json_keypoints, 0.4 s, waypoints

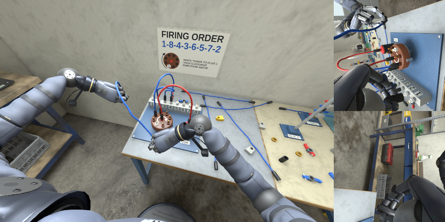R 379 128 130, 35 54 -76, -81 58 4, 11, tips 15 33 124, 23 58 126, 6 59 125, -10 43 56, -22 42 51. L 542 349 216, 75 -20 -63, 36 92 14, 10, tips 15 -34 124, 24 -58 126, 6 -59 125, -10 -43 56, -22 -42 51. Base. Camera 127 19 639, 65 16 -74, 24 -97 0
{"right": {"points": [337.1, 62.7, 221.7, 391.7, 119.0, 129.6, 366.6, 136.8, 130.8], "thumb": [15.2, 33.0, 124.1], "index": [23.3, 58.2, 125.9], "middle": [6.2, 59.4, 125.0], "ring": [-10.3, 42.9, 55.9], "little": [-22.1, 42.3, 50.8]}, "left": {"points": [452.7, 372.9, 291.6, 547.9, 362.4, 217.7, 537.0, 335.0, 213.6], "thumb": [15.0, -33.6, 124.4], "index": [23.7, -57.7, 125.9], "middle": [5.6, -58.9, 125.3], "ring": [-10.1, -42.7, 55.8], "little": [-21.9, -41.7, 50.5]}, "base": [0.0, 0.0, 0.000]}

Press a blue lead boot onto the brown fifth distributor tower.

{"right": {"points": [353.7, 96.7, 141.4, 407.5, 158.7, 53.3, 391.0, 170.0, 53.4], "thumb": [18.5, 56.0, 115.0], "index": [21.2, 45.0, 120.7], "middle": [5.6, 49.6, 120.6], "ring": [-10.7, 42.4, 55.7], "little": [-21.7, 42.3, 50.6]}, "left": {"points": [464.4, 412.3, 277.9, 557.9, 405.3, 202.3, 551.7, 386.5, 199.1], "thumb": [16.9, -51.6, 118.4], "index": [21.8, -47.9, 122.5], "middle": [5.4, -51.0, 121.3], "ring": [-10.3, -43.0, 55.8], "little": [-21.4, -41.3, 50.7]}}
